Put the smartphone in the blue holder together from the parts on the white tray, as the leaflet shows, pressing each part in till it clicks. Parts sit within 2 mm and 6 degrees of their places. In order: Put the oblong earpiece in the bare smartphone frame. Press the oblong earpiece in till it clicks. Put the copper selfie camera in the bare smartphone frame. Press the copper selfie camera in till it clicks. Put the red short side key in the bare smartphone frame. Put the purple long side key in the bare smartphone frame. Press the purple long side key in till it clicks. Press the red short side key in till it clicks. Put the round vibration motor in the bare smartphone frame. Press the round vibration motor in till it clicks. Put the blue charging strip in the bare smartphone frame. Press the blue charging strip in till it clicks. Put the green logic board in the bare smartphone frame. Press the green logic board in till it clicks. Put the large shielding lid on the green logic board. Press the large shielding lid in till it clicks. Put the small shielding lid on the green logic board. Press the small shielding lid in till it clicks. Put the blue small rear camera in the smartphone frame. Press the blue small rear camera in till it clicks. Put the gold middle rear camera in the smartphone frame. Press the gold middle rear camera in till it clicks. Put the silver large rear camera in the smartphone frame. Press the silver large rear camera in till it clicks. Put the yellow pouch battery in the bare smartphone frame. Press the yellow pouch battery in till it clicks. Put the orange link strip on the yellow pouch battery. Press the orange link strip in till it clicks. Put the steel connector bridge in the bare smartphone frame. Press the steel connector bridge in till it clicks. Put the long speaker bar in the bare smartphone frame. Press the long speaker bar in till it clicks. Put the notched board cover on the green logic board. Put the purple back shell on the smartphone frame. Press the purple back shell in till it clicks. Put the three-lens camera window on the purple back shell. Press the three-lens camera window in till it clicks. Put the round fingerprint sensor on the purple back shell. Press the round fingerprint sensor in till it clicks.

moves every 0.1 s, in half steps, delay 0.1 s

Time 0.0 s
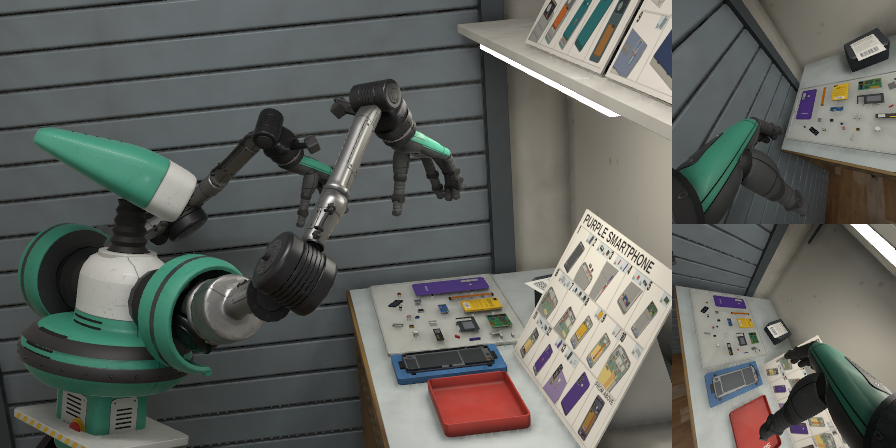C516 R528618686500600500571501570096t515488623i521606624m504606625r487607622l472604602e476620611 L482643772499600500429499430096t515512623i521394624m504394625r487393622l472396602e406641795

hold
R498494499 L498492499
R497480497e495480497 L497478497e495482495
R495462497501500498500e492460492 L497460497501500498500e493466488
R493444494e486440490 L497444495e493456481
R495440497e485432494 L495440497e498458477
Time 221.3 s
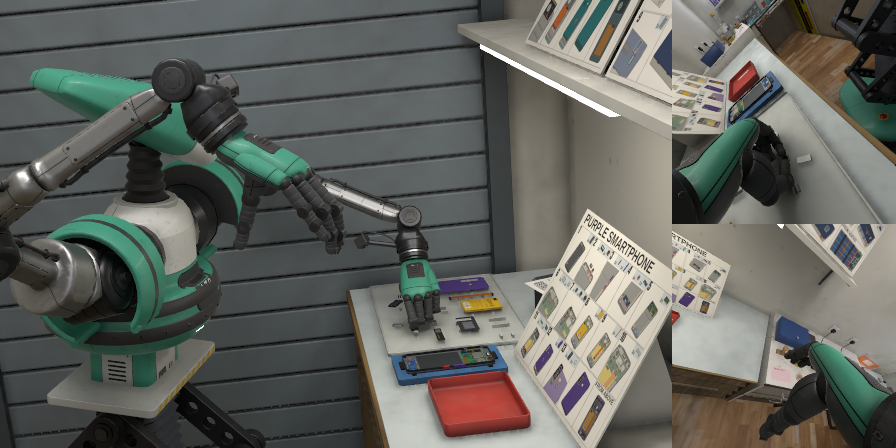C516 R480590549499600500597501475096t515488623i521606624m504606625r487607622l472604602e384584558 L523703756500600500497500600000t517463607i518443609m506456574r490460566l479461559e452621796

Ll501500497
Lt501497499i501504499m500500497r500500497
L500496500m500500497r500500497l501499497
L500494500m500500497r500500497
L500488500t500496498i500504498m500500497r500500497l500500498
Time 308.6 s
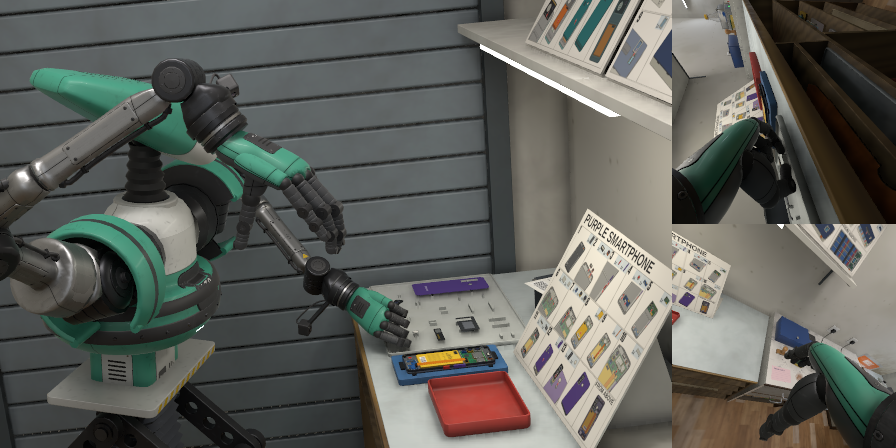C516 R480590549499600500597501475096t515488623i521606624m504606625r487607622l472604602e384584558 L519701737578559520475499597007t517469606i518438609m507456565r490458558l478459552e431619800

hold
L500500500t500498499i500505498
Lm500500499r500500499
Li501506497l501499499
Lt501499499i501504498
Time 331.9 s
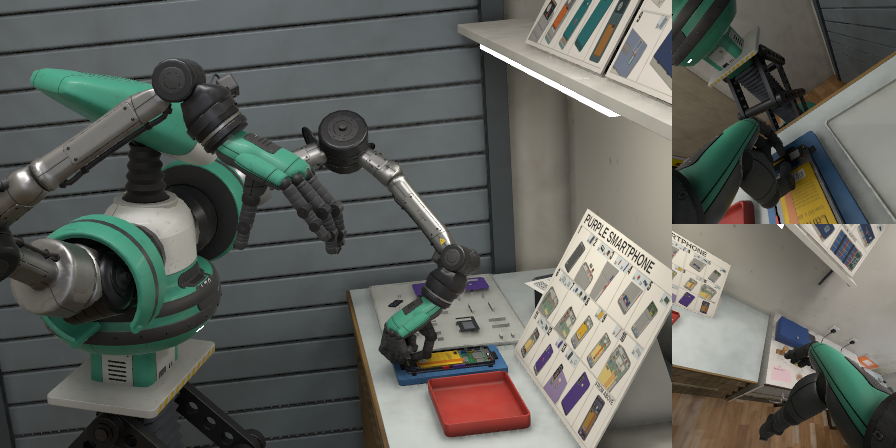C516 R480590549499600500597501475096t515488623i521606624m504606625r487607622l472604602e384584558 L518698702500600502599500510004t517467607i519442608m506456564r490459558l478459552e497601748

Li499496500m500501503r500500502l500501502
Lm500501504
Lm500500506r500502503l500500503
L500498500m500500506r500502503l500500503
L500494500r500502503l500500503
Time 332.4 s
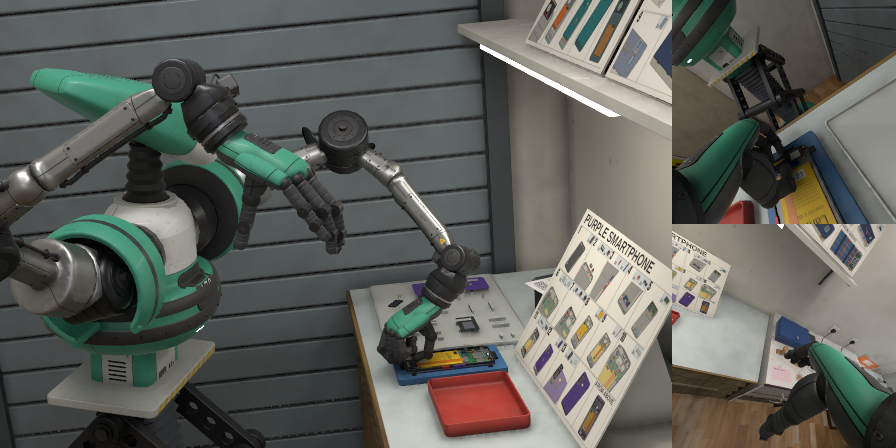C516 R480590549499600500597501475096t515488623i521606624m504606625r487607622l472604602e384584558 L518698702500600502599500510007t517469607i518437608m506456570r490460560l478459555e497602748

L500486500501500501500t500497500i500503500m500500504r500499505l501502504
L501478499500500503500t500495500i501505500m500500502
L506474497497498506500i501505500l501501502
L506474497496498507500i501506500
L504478498496498507500i500505500
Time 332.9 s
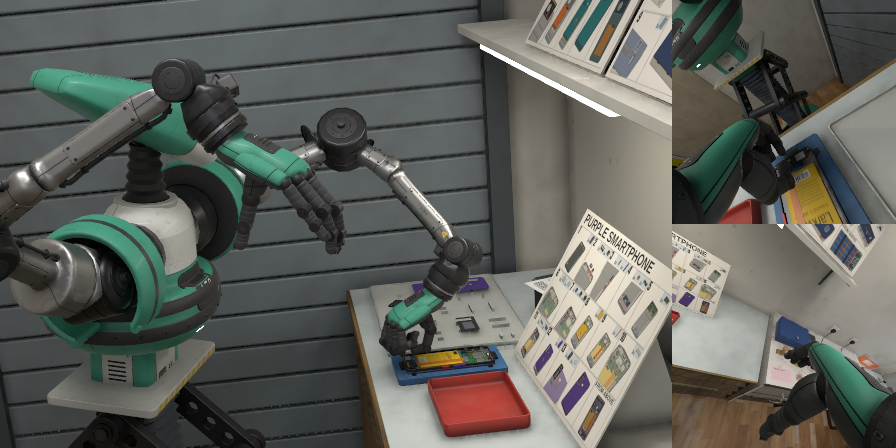C516 R480590549499600500597501475096t515488623i521606624m504606625r487607622l472604602e384584558 L518694701497600501599503511000t517465607i519442608m506457574r490460566l479461559e496600748

L503484500t500499500i500505500
Lt500498499i500504499
Lt500497499
Lt500496500
L500502500t500496500i500501500
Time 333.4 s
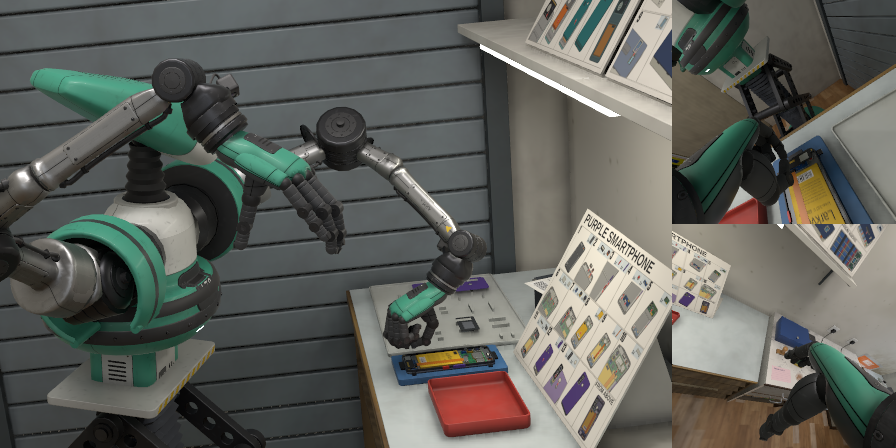C516 R480590549499600500597501475096t515488623i521606624m504606625r487607622l472604602e384584558 L519691701495600500599505512000t517462606i519448608m506457574r490460566l479461560e496600748

L500514500t500496500
L500526500t500499499i500503499
L500530500499498501500t501498498i501504498m500500497r500500498l500499498
L501526499r500500497l500500497
L500520500m500500497r500500497l500500497
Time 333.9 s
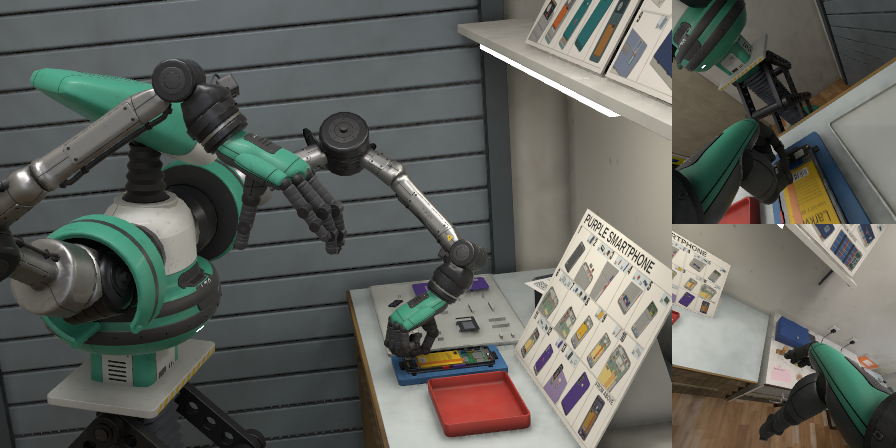C516 R480590549499600500597501475096t515488623i521606624m504606625r487607622l472604602e384584558 L519696701494600499599506512000t517460606i519449608m506457572r490460565l479461558e497602747

L500514500t500498499m500500497r500500497l500500498
L500512500r500499498l500499498
L500510500
Lt500497499i500503499r500499499
Lt500496499i500504499m500499498r500499498l501500499
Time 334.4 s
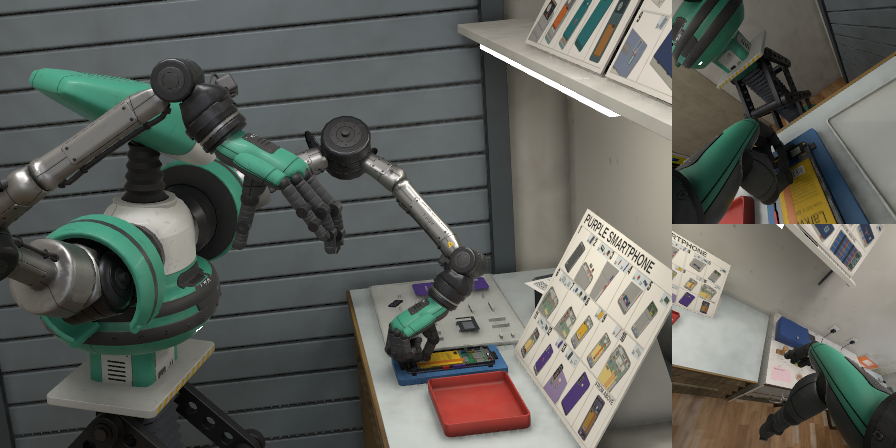C516 R480590549499600500597501476096t515488623i521606624m504606625r487607622l472604602e384584558 L519698701494600499599506513000t517460606i519449607m507457569r490459561l478460555e498604746

Lm500500497l500499498
Lm500500497r500499498
Lm500500498r500499498l500499498
L500500500
L500490500m500499499
L501478499t501496498
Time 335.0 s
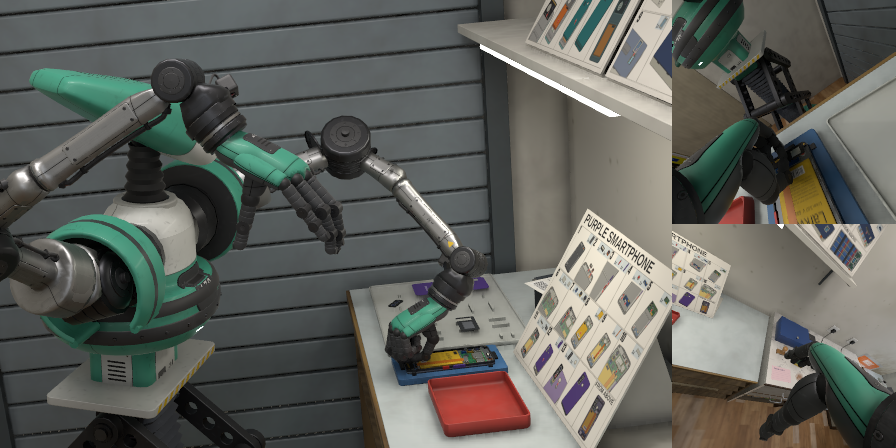C516 R480590549499600500597501476096t515488623i521606624m504606625r487607622l472604602e384584558 L519698701494600499599506513000t517460606i519450608m507456565r490458558l478459552e498604746

L500466500
L500464500t501495498
L499470501
L500484500
hold
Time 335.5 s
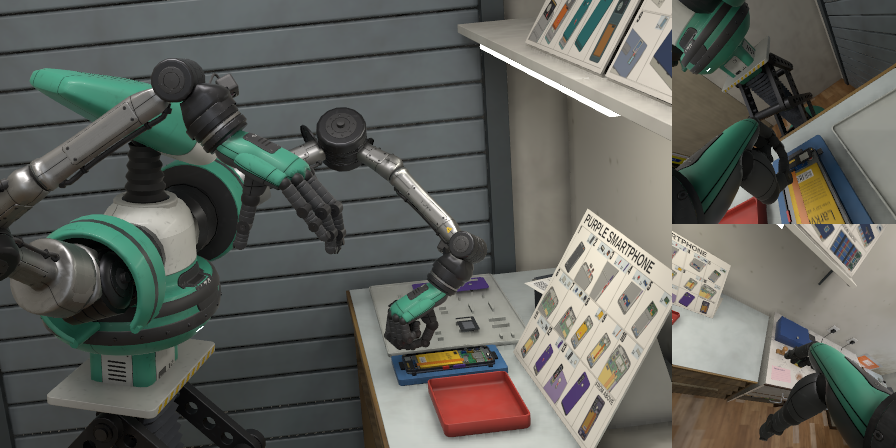C516 R480590549499600500597501475096t515488623i521606624m504606625r487607622l472604602e384584558 L519691701495600499599506513000t517460607i519449608m507455565r490458558l478459552e496600748

L500500500t501497498i501502498
Lt501498498m500501501r500500501l500501501
L499498501500498500500i500501499m500500502
L502498504500492500500t500504500i500495500m500501503r500501502l501501502
L505496507500484500500t499512501i498483501m500500506l501501504
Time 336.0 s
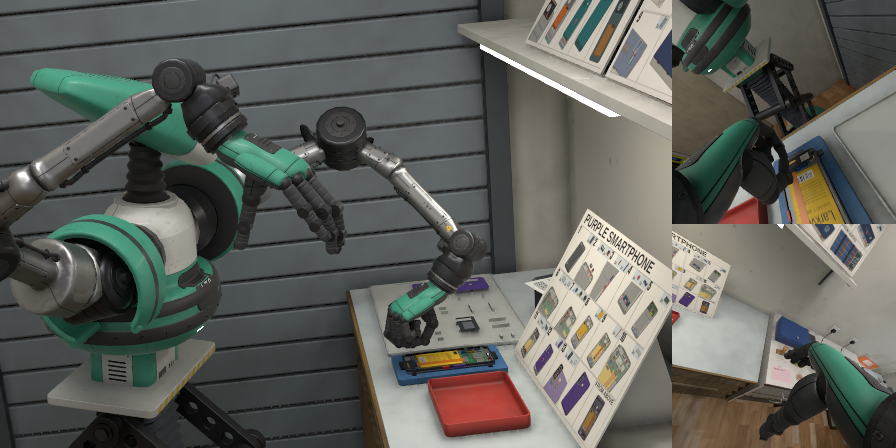C516 R480590549499600500597501476096t515488623i521606624m504606625r487607622l472604602e384584558 L519691701494600499599506514000t518460606i519449608m507456566r490458559l478459553e496600748

L508496512501472499500t497520501i497478500m500502505r500503504l500501503e491506530
L508496515501464499500t499517500i497482499m499500506r500502504e486504539
L511498518500460500500t500510500r500502503l500500502
L512498519499458499500m500499502r500500502
L514498523499458499500t500501500
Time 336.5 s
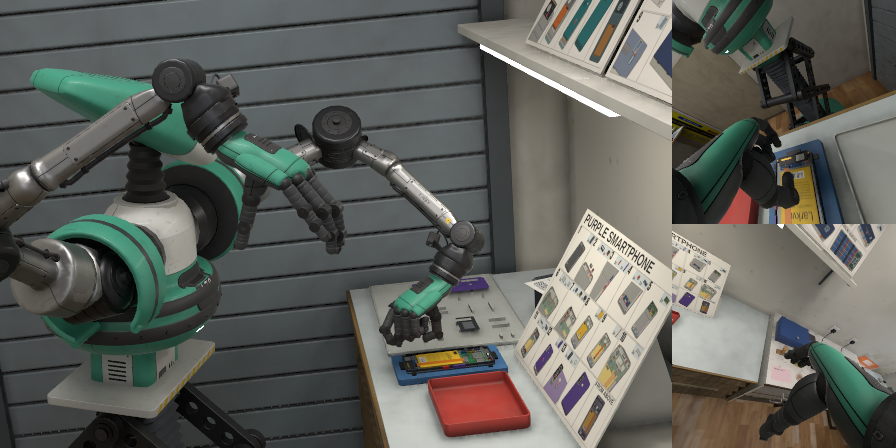C516 R480590549499600500597501476096t515488623i521606624m504606625r487607622l472604602e384584558 L521690704495600498591505540025t516481607i516425607m506456574r491461564l478461557e494600755

L512498525500458500500r500499501l500500502
L514498526500460500500r500499501
L515498528501460499500
L518498527501458499500r499500501
L517500526500458500500
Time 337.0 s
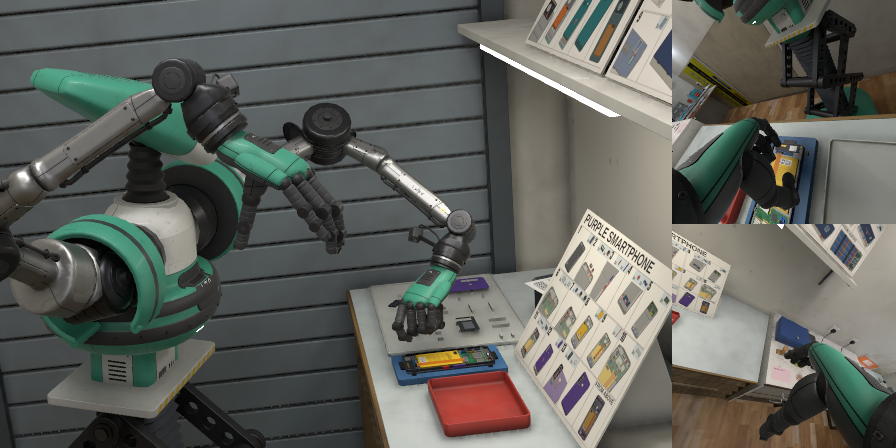C516 R480590549499600500597501476096t515488623i521606624m504606625r487607622l472604602e384584558 L525690711497600497571504570026t516481607i516424607m506456574r491460565l478461559e488600765

L515500528500460500500
L515498528501460499500
L518498527501458499500
L518500527500458500500
L517500526500460500500
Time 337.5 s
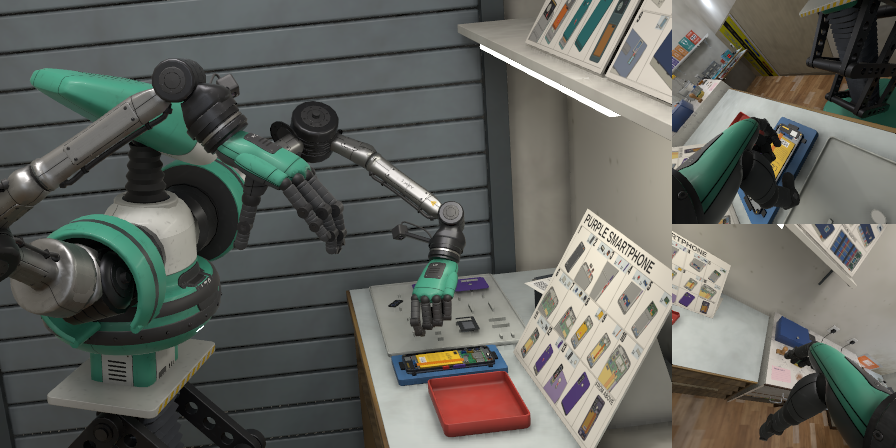C516 R480590549499600500597501476096t515488623i521606624m504606625r487607622l472604602e384584558 L529690718498600497541504591026t516481607i516424607m506456574r490460566l478461560e482600774

L515500528501460499500
L515498528501460499500e469506531
L515498528500458500500
L518500527500458500500
L517500526500460500500
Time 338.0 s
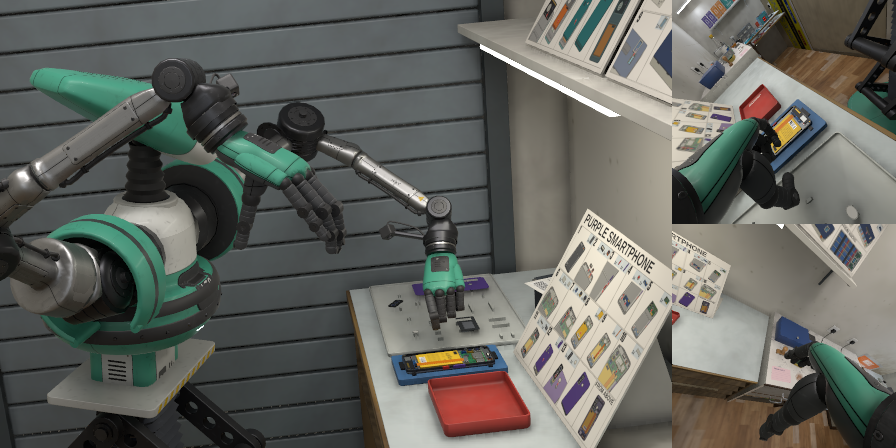C516 R480590549499600500597501476096t515488623i521606624m504606625r487607622l472604602e384584558 L533690725499600497505503600026t516481607i516424607m506456574r490460566l478461560e474601781

L518500527501460499500
L517500526501460499500
L517500526501458501500
L515500528501458501500
L517500529501460499500
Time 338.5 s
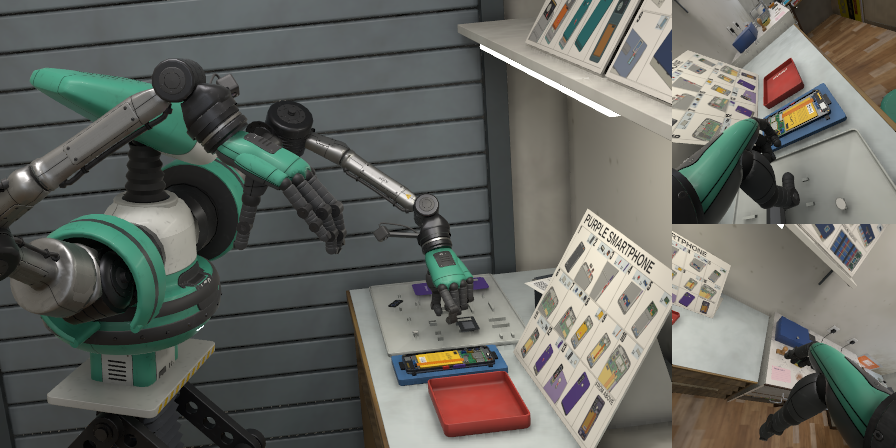C516 R480590549499600500597501476096t515488623i521606624m504606625r487607622l472604602e384584558 L538690732500600497469502595026t516481607i516424607m506456574r490460566l478461560e468600785

L518502527501460499500
L517502526501460501500
L517502526501458501500
L517500526500458500500
L517502526500460500500
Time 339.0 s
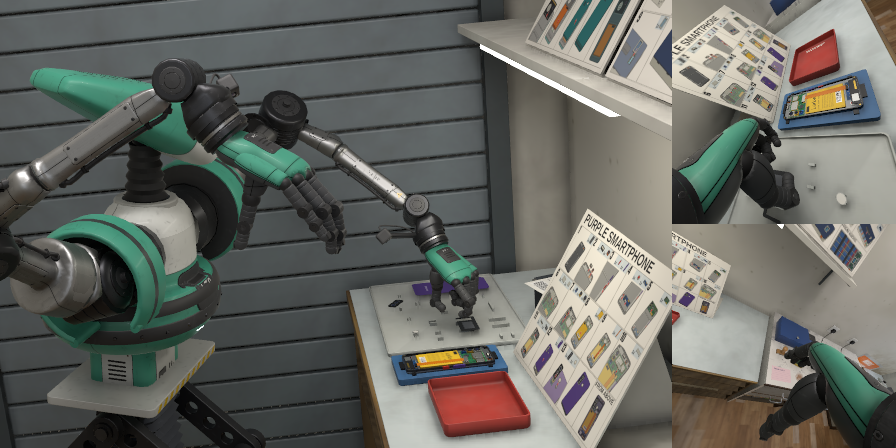C516 R480590549499600500597501475096t515488623i521606624m504606625r487607622l472604602e384584558 L542691739501600498437502578026t516481607i516424607m506456574r490460566l478461560e465595785

L515502528501460501500
L514504526501460501500
L514504523503458500500
L514506521501458501500
L512506519501460501500
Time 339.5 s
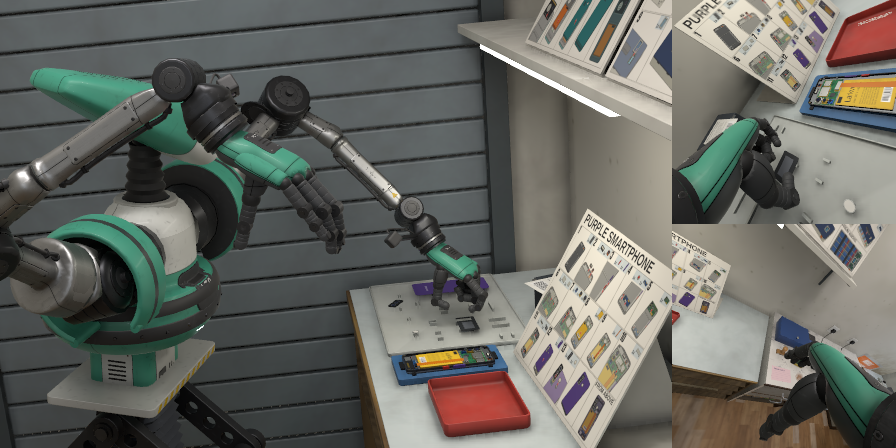C516 R480590549499600500597501475096t515488623i521606624m504606625r487607622l472604602e384584558 L546691746501600499414501550026t516481607i516424607m506456574r490460566l478461560e467587779

L511506518500460500500
L509506517500458500500
L508508512500458500500
L506510508501460501500
L505510507501460501500e530482443
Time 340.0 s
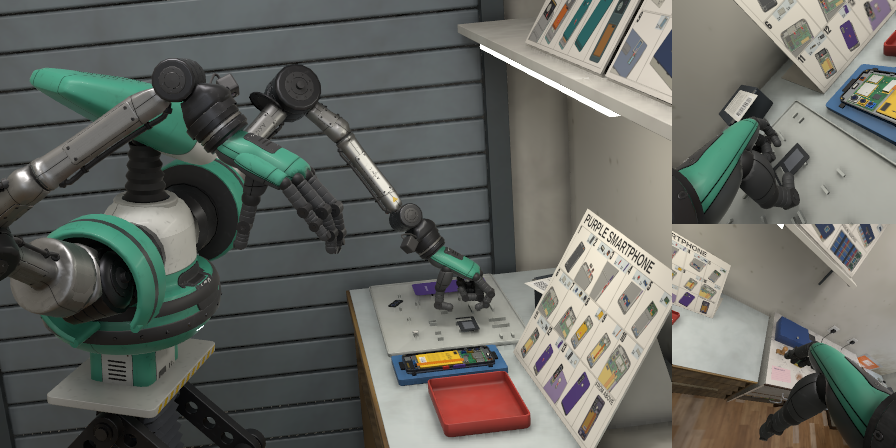C516 R480590549499600500597501475096t515488623i521606624m504606625r487607622l472604602e384584558 L549693750500600499401501516026t516481607i516424607m506456574r490460566l478461560e474579768

L503510506501468501500e523490456
L500508503501476501500e516496471
Le509498484
L500502500500496500500
hold
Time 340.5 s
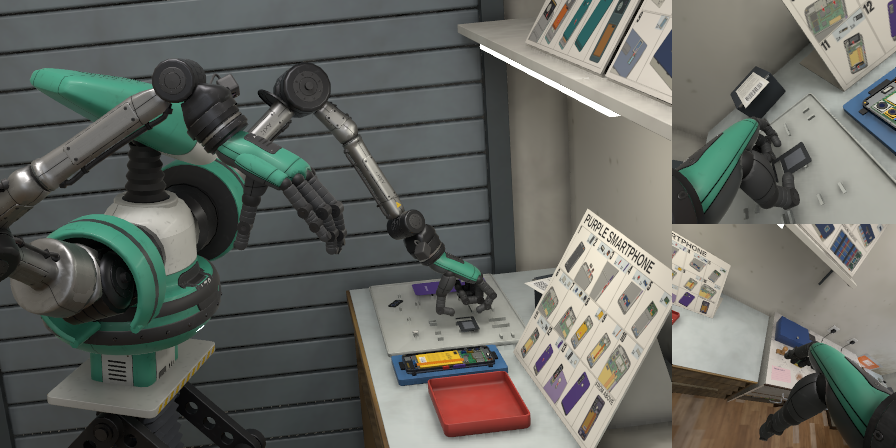C516 R480590549499600500597501476096t515488623i521606624m504606625r487607622l472604602e384584558 L549695750500600500400500495026t516481607i516424607m506456574r490460566l478461560e479577758

hold
L501510499
L503520500501498499500
L501524501
L501520501e506520514
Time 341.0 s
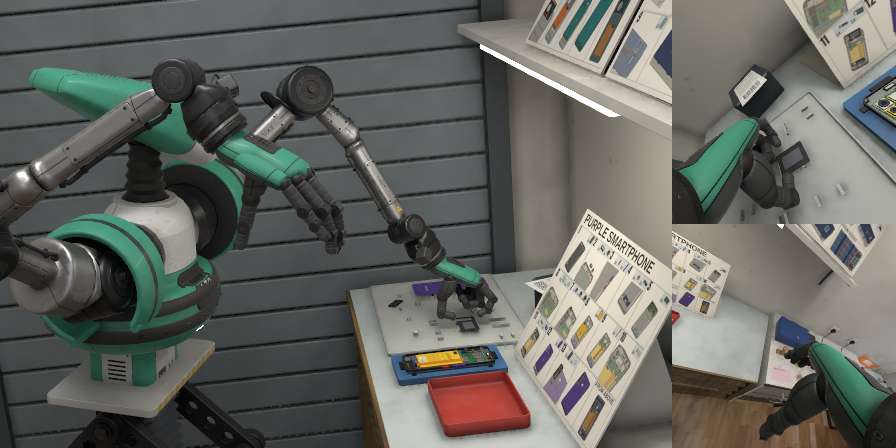C516 R480590549499600500597501475096t515488623i521606624m504606625r487607622l472604602e384584558 L550698750500600500400500494026t516481607i516424607m506456574r490460566l478461560e480579759

L501514501e502516515
L501510499e501512511
Le500506506
hold
hold
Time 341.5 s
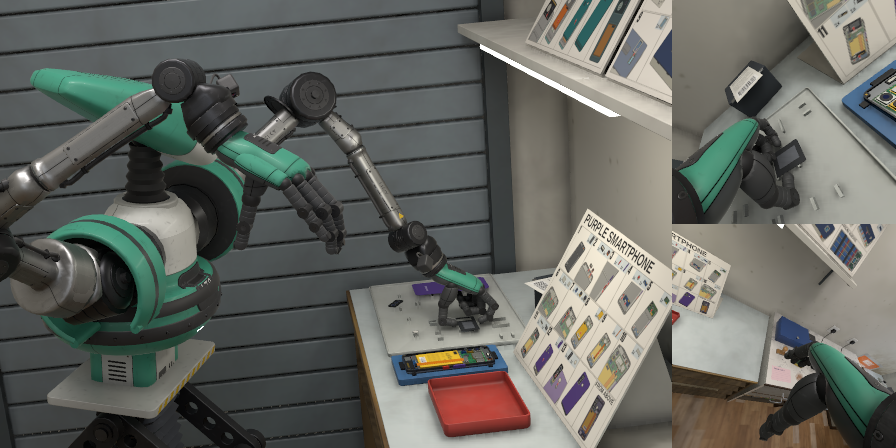C516 R480590549499600500597501476096t515488623i521606624m504606625r487607622l472604602e384584558 L550701750500600500400500494026t516481607i516424607m506456574r490460566l478461560e481582761

hold
Lt500498500i500502501
Lt501495500i501505501
hold
Li501505500
Li500505500
Lt500502500i500501500
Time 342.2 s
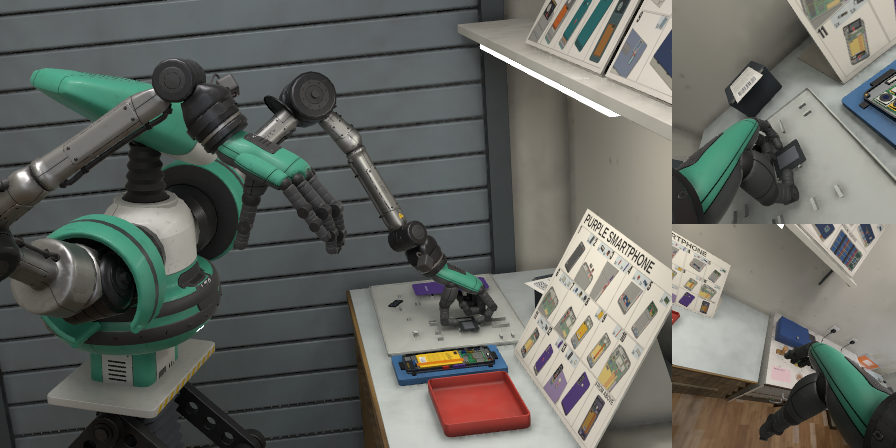C516 R480590549499600500597501476096t515488623i521606624m504606625r487607622l472604602e384584558 L550701750500600500400500494019t517477607i517430608m506456574r490460566l478461560e481582761

Lt499501499i500502499m500500499r500499499l501500499
Lt499499499i500503498m500500497r500500497l501500497
Lt500496499i501505498
L499496501m500500497r500500497l501500497
L499492501m500500497r500500497
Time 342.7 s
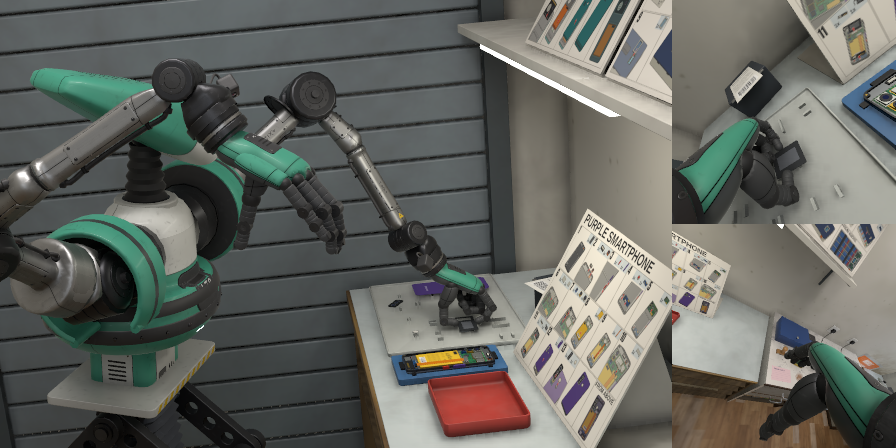C516 R480590549499600500597501476096t515488623i521606624m504606625r487607622l472604602e384584558 L550701750500600500400500494020t517478607i517431608m506456572r490460563l479460557e481582761

L500488500i501505499m500500497l500500498e493494505
L500484500m500500497r500499497l500500498e492492503
L500480500m500500497l500500498e490488499
L500478500e490486496
L500484500m500499498r500499499l500499498
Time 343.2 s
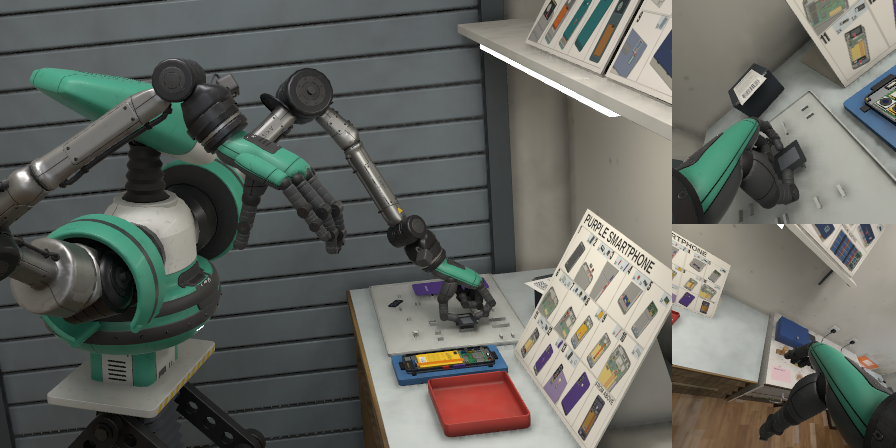C516 R480590549499600500597501475096t515488623i521606624m504606625r487607622l472604602e384584558 L550698751500600500400500494018t517477607i518432608m506456567r490460559l479460554e479580762

hold
hold
Lm500500499r500499499
L501496499
L501482487
L499468469e493474475
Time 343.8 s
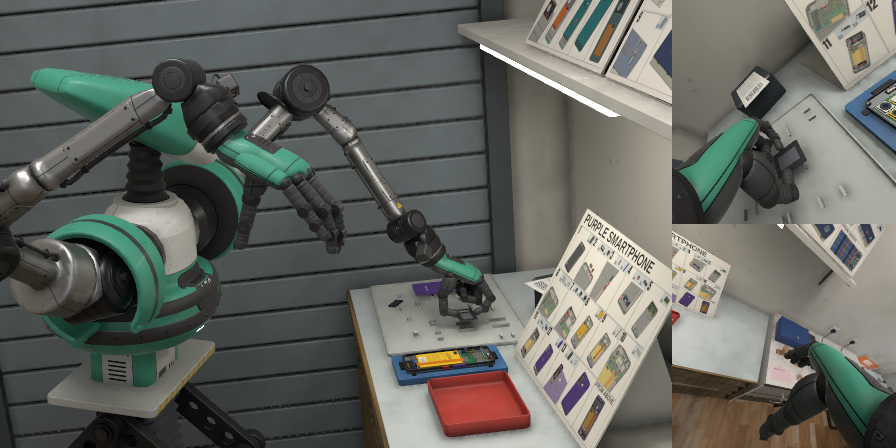C516 R480590549499600500597501475096t515488623i521606624m504606625r487607622l472604602e384584558 L550696751500600500400500494018t517477607i518432608m506455564r490458558l478459552e478579761

L499466439e495476473
L500474414500502500500e502488480
L500486400e511500485
L499494397e518510489
L499500397499502501500e524524495
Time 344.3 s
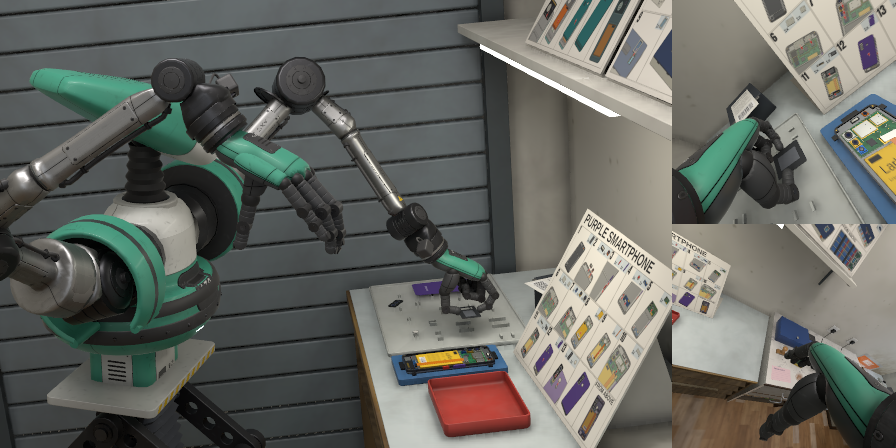C516 R480590549499600500597501475096t515488623i521606624m504606625r487607622l472604602e384584558 L550689734501600500400501495018t517477607i518432608m506455564r490458558l478459552e478575756

L498504398e528536502
L498510404e533544503
L499514415e534546498
L501522439499502499500e531550501
L500526465e523544507
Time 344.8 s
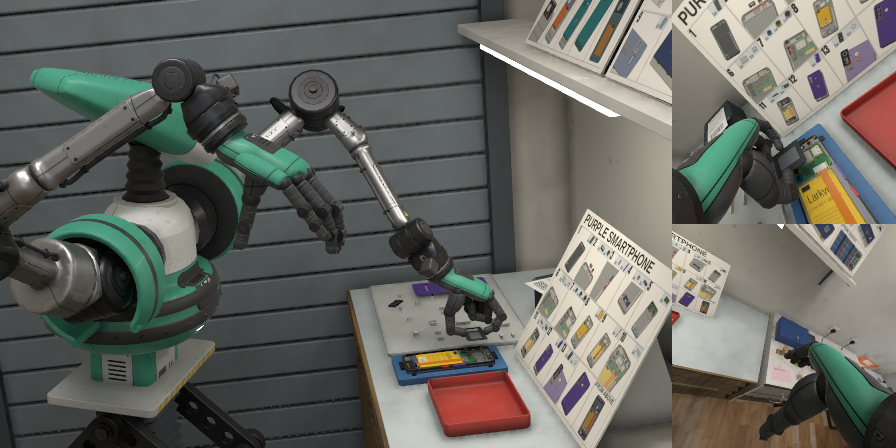C516 R480590549499600500597501475096t515488623i521606624m504606625r487607622l472604602e384584558 L550691709500600500400500495018t517477607i518432608m506455564r490458558l478459552e485583755

L501518484e512526508
Le504512504
hold
hold
L499506501501500501500e504508498
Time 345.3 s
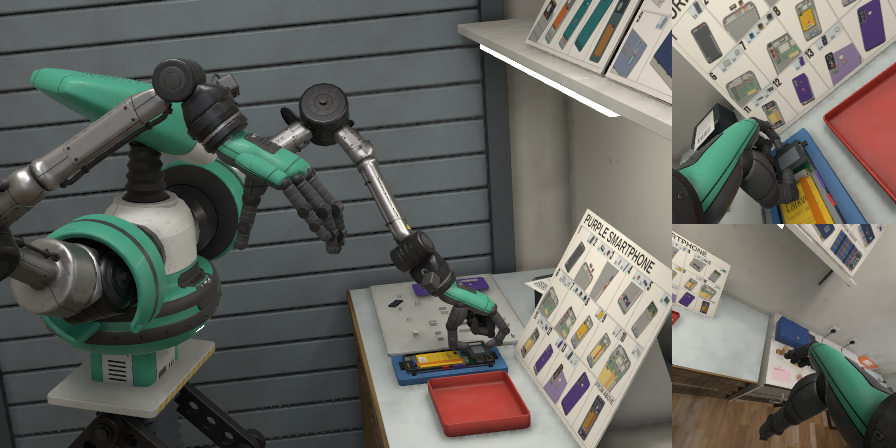C516 R480590549499600500597501476096t515488623i521606624m504606625r487607622l472604602e384584558 L550695704500600500400500496018t517477607i518432608m506455564r490458558l478459552e489589756

L499512501504500501500e506514503
L500514503e507520504
L500512503503498500500e506518505
L499508501503498500500e505516507
L499504501503500500500e503516508
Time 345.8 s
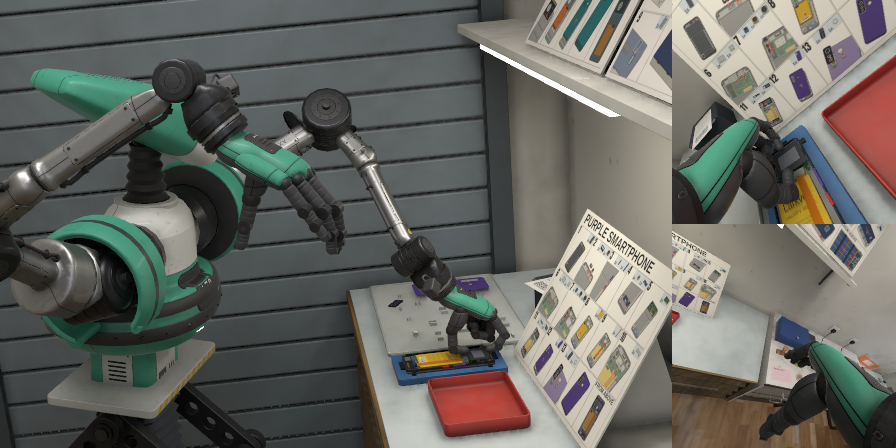C516 R480590549499600500597501475096t515488623i521606624m504606625r487607622l472604602e384584558 L550697705499600502400500496018t517477607i518432608m506455564r490458558l478459552e490592756

Le500510508
hold
hold
L500500500t500499499i500503499
Lt501500500i500501500
